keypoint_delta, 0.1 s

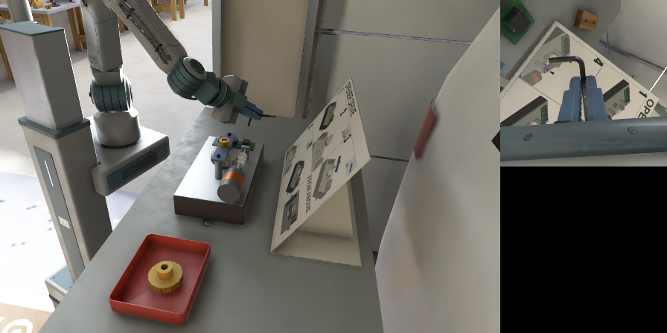R 36 398 858, 74 55 39, 27 -77 58, 5. Base. Camera 573, 2 55 83, 100 -5 0

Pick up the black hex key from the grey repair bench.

R468500449520464515515468504 B500500500
